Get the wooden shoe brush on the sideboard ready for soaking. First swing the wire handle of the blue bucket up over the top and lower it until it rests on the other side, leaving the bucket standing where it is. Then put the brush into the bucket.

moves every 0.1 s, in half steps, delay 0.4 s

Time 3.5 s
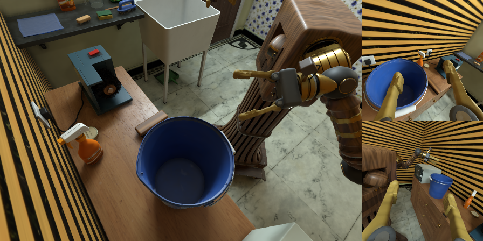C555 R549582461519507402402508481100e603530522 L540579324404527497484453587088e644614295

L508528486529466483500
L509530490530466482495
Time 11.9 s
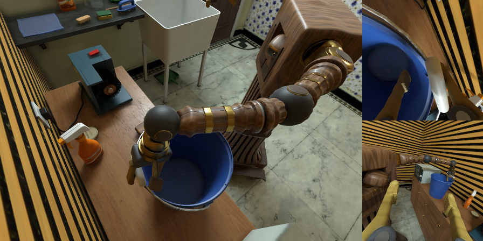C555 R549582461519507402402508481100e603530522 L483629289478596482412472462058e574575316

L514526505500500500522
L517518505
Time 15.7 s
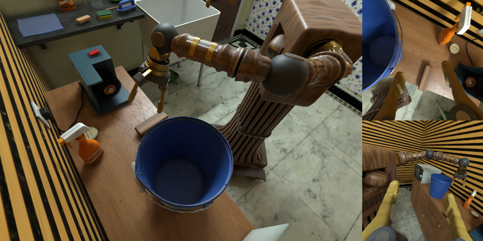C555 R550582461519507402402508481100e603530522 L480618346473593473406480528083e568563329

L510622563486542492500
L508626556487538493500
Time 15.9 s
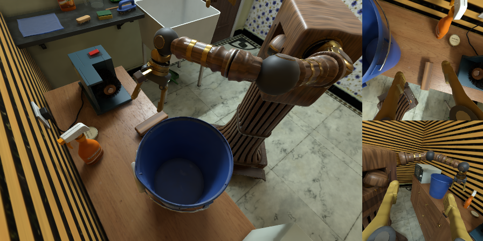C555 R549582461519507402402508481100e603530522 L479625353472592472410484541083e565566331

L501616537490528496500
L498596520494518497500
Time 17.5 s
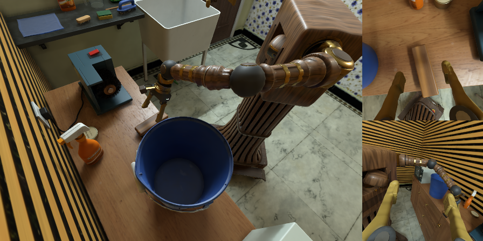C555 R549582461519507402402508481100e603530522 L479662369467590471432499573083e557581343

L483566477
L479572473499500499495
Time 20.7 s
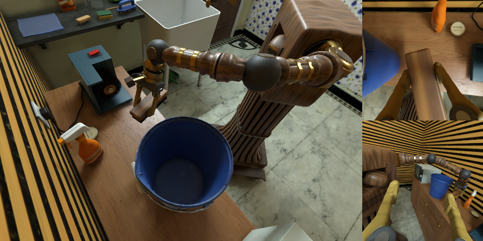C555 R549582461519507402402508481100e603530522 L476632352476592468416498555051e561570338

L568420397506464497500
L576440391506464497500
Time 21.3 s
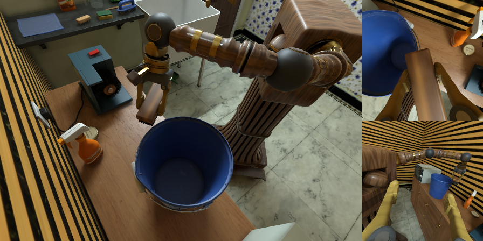C555 R549582461519507402402508481100e603530522 L487607331489594468404498527051e569560329

L586520386504474496500
L576536396503478497500
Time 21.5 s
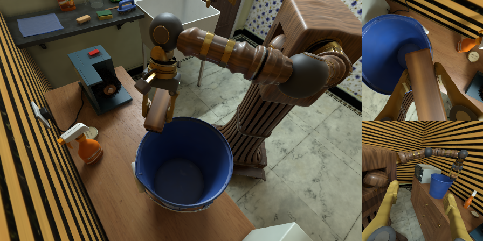C555 R549582461519507402402508481100e603530522 L493603321493595469402498517051e574558323

L563542414503482497500
L544534443
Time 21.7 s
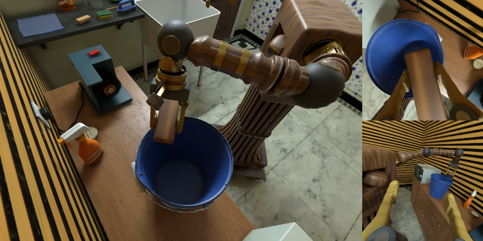C555 R549582461519507402402508481100e603530522 L500602312496595470400498509051e579559316

L526518472501494499500
hold
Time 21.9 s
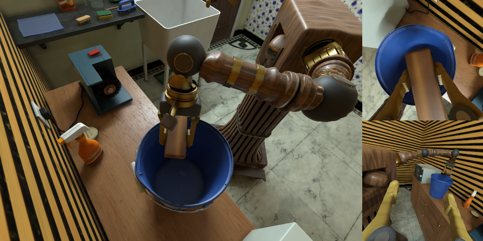C555 R549582461519507402402508481100e603530522 L506604302499596472400499501051e584562310

hold
hold
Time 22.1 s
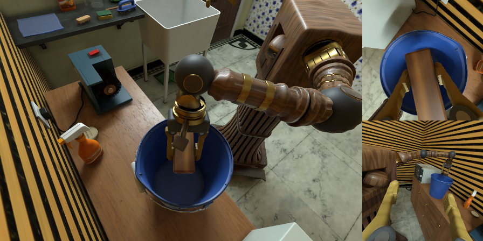C555 R549582461519507402402508481100e603530522 L511608295501596472400500496051e589565306

hold
hold
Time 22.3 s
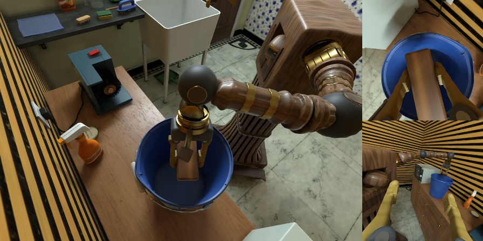C555 R549582461519507402402508481100e603530522 L512610293501596473400500495051e591567304

hold
L507498501
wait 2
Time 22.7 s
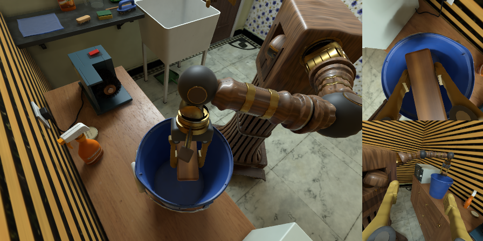C555 R549582461519507402402508481100e603530522 L512610293501596472400500495051e591567304

hold
L510532501
L511568500
L513608501
L511626500
L513634501
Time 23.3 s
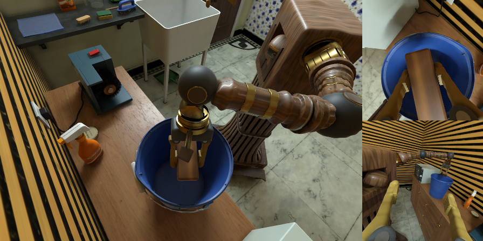C555 R549582461519507402402508481100e603530522 L512610293501596472400500495051e591567304

L510636501
L510636501
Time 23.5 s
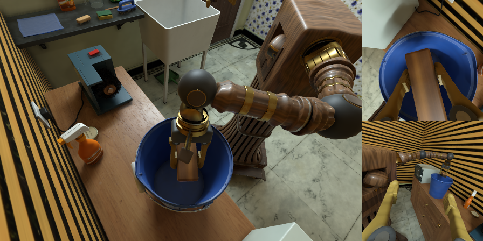C555 R549582461519507402402508481100e603530522 L513614293501596472400500495051e591568303

L510636501
L507636501
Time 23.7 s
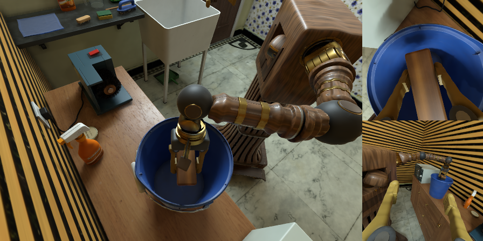C555 R549582461519507402402508481100e603530522 L513625293502596472400500495051e592572302

L507634501
L507624501
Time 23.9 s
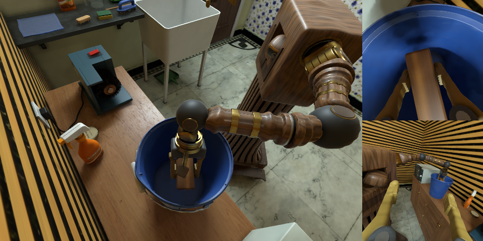C555 R549582461519507402402508481100e603530522 L513636293502596472400500495051e592575301

L507608501
L508584500
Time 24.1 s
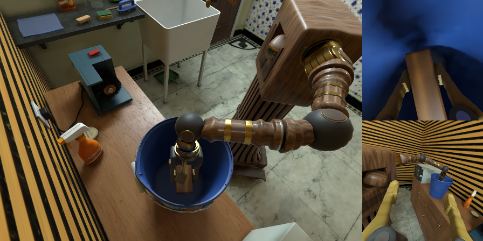C555 R549582461519507402402508481100e603530522 L513648294502596472400500495051e590578302

L507562501
L507544504
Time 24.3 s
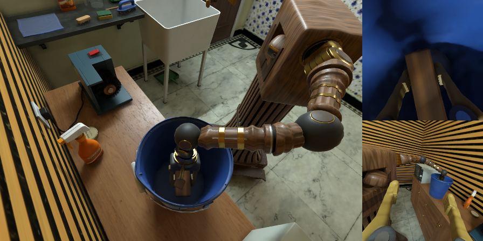C555 R549582461519507402402508481100e603530522 L514659293502596472400501495051e588581303

L506530508
L505516507
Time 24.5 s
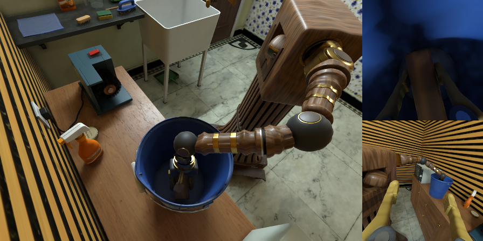C555 R549582461519507402402508481100e603530522 L514669294502596472400501495051e585584304

hold
L507502501
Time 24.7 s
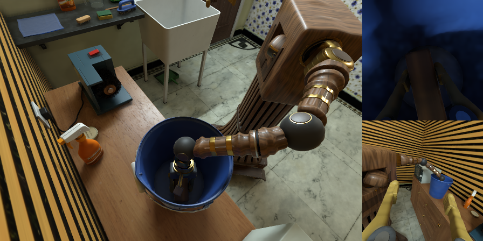C555 R549582461519507402402508481100e603530522 L514676293502596472400500495051e584586306

hold
hold
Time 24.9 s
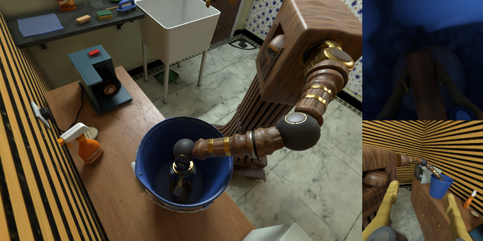C555 R549582461519507402402508481100e603530522 L514679294501596472400500495051e583587307

hold
L507498498500500500521
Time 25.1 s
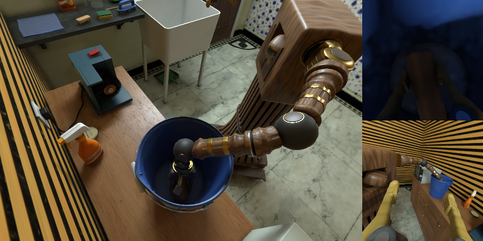C555 R550582461519507402402508481100e603530522 L514680295501596472400500495051e582588307

hold
hold
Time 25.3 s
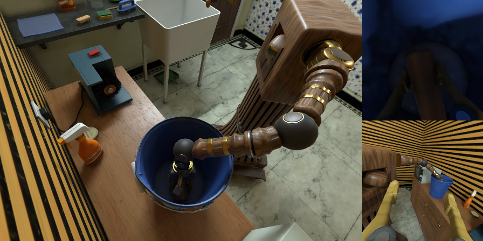C555 R549582461519507402402508481100e603530522 L514680295501596472400500495051e582588307

L506496500
hold
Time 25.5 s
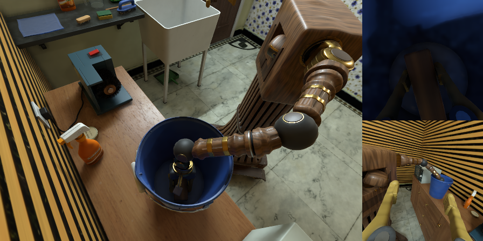C555 R549582461519507402402508481100e603530522 L514680295501596472400500495051e582588307

hold
L506486500
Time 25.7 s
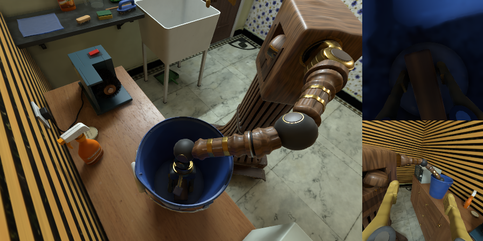C555 R549582461519507402402508481100e603530522 L514680295501596472400500495071e582588307

L506466500
L504436498
L504406498
L506384497e503472500
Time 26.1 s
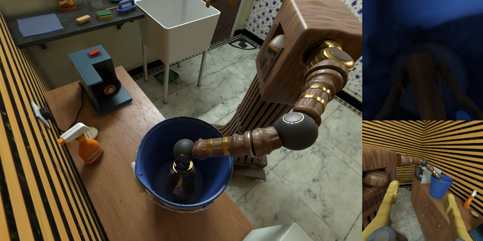C555 R549582461519507402402508481100e603530522 L514680295501596472400500495072e582588307

L507370498
L507366498
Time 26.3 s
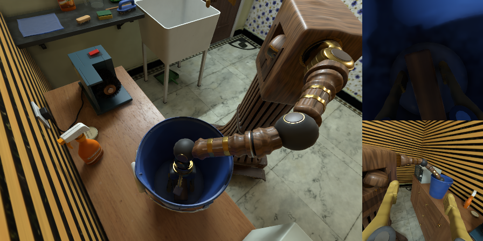C555 R549582461519507402402508481100e603530522 L514679295501596472400500495072e583587307

L507364498
L506364500
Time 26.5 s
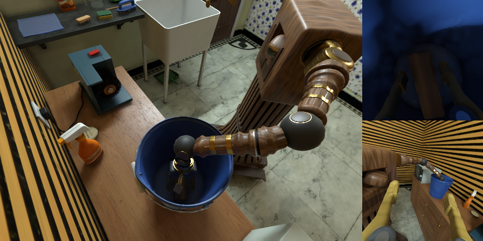C555 R549582461519507402402508481100e603530522 L514673295501596472400500495072e585585305

L507364498
L506364500
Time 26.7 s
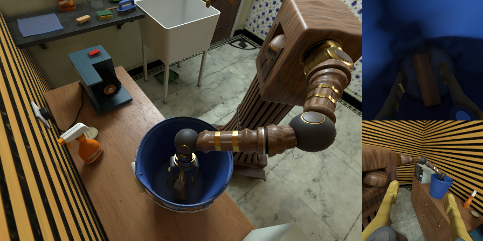C555 R549582461519507402402508481100e603530522 L514663295501596472400499495072e588582303

L506364500
L509364502499500499511
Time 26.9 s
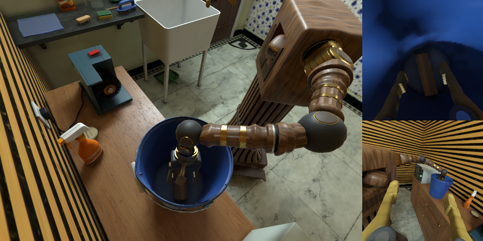C555 R549582461519507402402508481100e603530522 L513652295501596472400499495072e590579302

L514366505
L527370512500500500520
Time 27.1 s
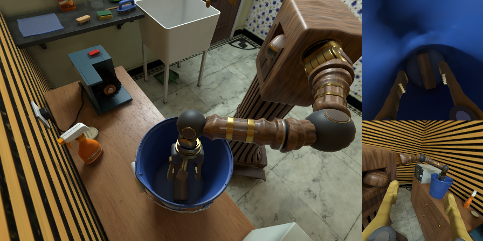C555 R549582461519507402402508481100e603530522 L514641295501596472400499495072e592576301

L540376521
L551394528500500500507
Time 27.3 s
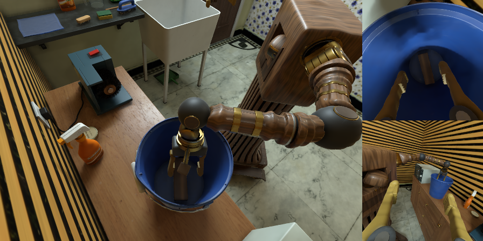C555 R549582461519507402402508481100e603530522 L513630295501596472400499495072e593573301

L554418530
L545446525
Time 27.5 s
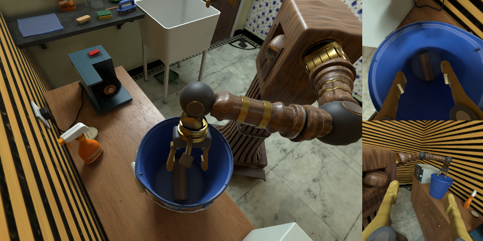C555 R549582461519507402402508481100e603530522 L514619295501596472400499495083e593570302

hold
L514488505
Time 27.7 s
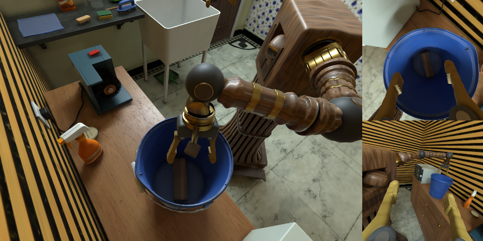C555 R549582461519507402402508481100e603530522 L516608296500596472400499495094e594567302

hold
L506498500
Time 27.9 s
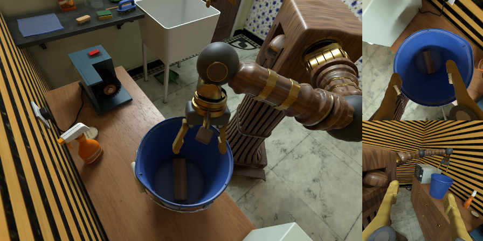C555 R550582461519507402402508481100e603530522 L520600299500596472400499496100e597565301

hold
hold
